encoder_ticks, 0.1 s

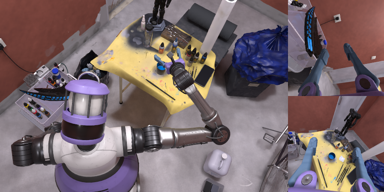R joints 0 77 40 134 -107 69 24, 443 -390 1150, 92 13 -38, 19 -98 11, 100. L joints 30 -3 -78 40 -51 -95 35, 529 164 612, 75 67 0, 0 0 100, 45. Torso joints 155. Camera -224 -129 2102, 43 -11 -90, -12 -99 7
2043,2921,2508,3575,826,2838,2326,100,2386,2013,1160,2498,1464,968,2448,45,155

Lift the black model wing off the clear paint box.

2043,2930,2512,3571,832,2836,2329,100,2384,2023,1164,2523,1460,962,2433,45,131
